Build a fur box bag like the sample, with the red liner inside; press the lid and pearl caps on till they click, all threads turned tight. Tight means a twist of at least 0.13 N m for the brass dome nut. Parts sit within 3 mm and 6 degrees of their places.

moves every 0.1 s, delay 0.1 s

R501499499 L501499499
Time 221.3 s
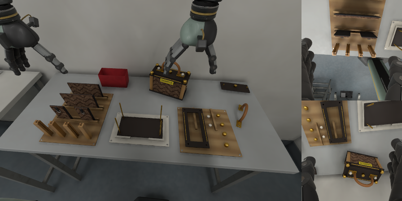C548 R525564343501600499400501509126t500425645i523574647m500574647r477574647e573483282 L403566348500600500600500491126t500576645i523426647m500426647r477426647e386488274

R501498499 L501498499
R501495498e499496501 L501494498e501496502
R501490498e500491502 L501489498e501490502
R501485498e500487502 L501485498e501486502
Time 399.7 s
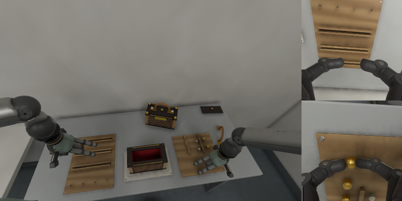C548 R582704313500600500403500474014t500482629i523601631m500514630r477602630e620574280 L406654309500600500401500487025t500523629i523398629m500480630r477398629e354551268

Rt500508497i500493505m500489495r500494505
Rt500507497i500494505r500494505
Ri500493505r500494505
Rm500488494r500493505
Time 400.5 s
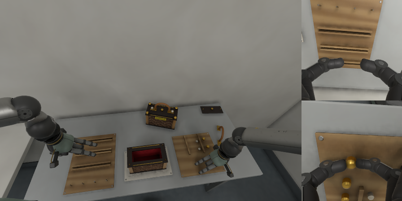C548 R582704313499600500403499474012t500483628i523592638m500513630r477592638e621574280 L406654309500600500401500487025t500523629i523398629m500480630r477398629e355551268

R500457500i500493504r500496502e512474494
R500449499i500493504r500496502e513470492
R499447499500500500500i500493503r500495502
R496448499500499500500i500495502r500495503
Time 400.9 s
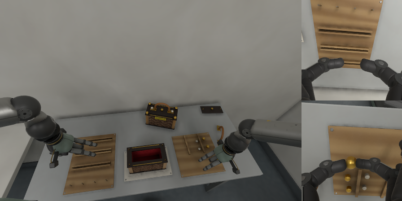C548 R582686313500600500403500474012t500483628i523583643m500513630r477586641e626564276 L406653309500600500401500487025t500523629i523398629m500480630r477398629e354551268

R483454501500497500500r500495503
R469465502499494500500
R457479503499491500500e481491530
R450492504500489500500
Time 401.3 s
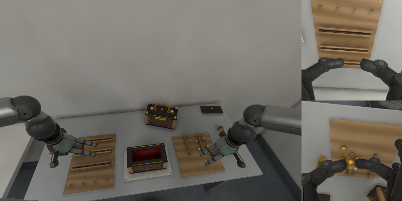C548 R575667314499600500405499470012t500483628i523578645m500513630r477581644e627556276 L406653309500600500401500487025t500523629i523398629m500480630r477398629e354551268

R446498504500489500500
R447500503499490500500
R448499502500489500500
R448499502500489500500e458503534
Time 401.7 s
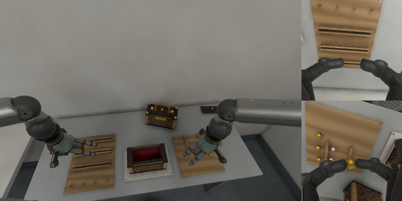C548 R550665315500600499412499453012t500483628i523578645m500513630r477580645e610557296 L406654309500600500401500487025t500523629i523398629m500480630r477398629e355551267

R448500502500489500500e455502532
R448500503500489501500
R449499503500489501500
R447499502500489501500
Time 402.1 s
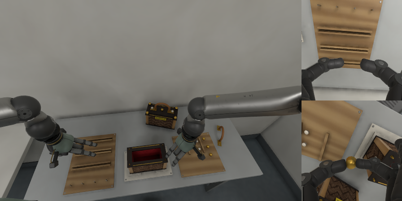C548 R531665316500600499420499440012t500483628i523578645m500513630r477580645e595558305 L406653309500600500401500487025t500523629i523398629m500480630r477398629e355551267

R449499502500489500500
R448499503501489500500e447502515
R448499503501489500500e446500512
R448500503500489501500
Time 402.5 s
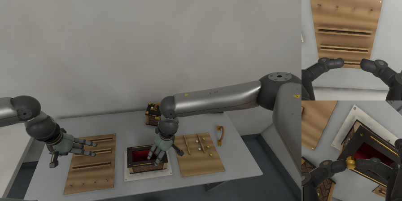C548 R504665318500600499432499426012t500483628i523578645m500513630r477580645e567560314 L406653309500600500401500487025t500523629i523398629m500480630r477398629e355551267

R449499503500489501500
R450499503501489500500
R448499502500489500500
R451501502500490500500
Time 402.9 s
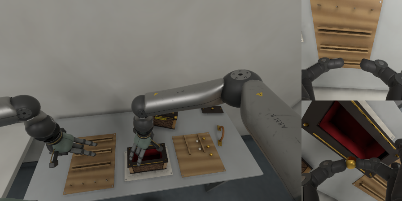C548 R481665319500600499446499416012t500483628i523578645m500513630r477580645e545561315 L407653309500600500401500487025t500523629i523398629m500480630r477398629e355550267

R463508501501492501500
R476515500501495501500
R491511500
hold
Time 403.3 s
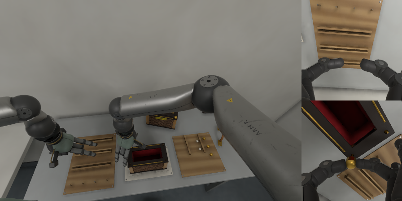C548 R467668320500600499455499411012t500483628i523578645m500513630r477580645e534563312 L407653309500600500401500487025t500523629i523398629m500480630r477398629e356550268

R502499500
hold
hold
R500501499500499500500
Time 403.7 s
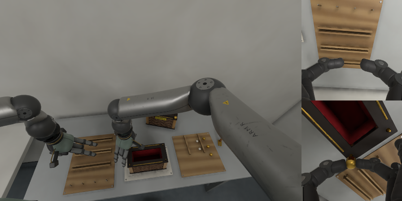C548 R466669320499600499455499411012t500483628i523578645m500513630r477580645e533564312 L407653309500600500401500487025t500523629i523398629m500480630r477398629e355550268

R501504499
R501505498500500500500
R502505498
R502504499
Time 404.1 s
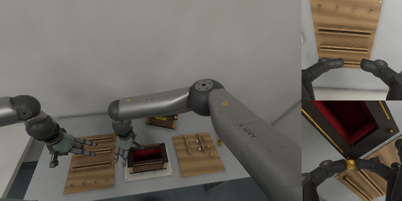C548 R466671320499600499455499411012t500483628i523578645m500513630r477580645e533565312 L407653309500600500401500487025t500523629i523398629m500480630r477398629e355550268

R501504499
R500503499
R501501499
hold
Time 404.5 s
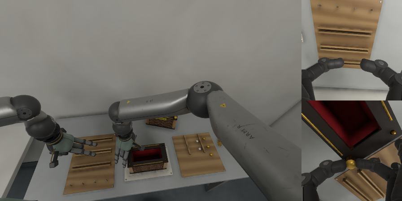C548 R466673320499600499455499411012t500483628i523578645m500513630r477580645e532566311 L407653309500600500401500487025t500523629i523398629m500480630r477398629e355550268

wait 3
R501499498
hold
hold
R501499498500523500500e500505498
R501499498500546500500
R501499499500554500500
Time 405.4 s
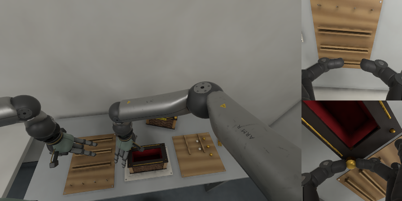C548 R466674320499600500435499424012t500483628i523578645m500513631r477580645e533570311 L407654309500600500401500487025t500523629i523398629m500480630r477398629e355550268

R501499499500554500500
R501499499500556500500e502515496
R501499499500556500500e500506498
R501499499500555500500e499502499
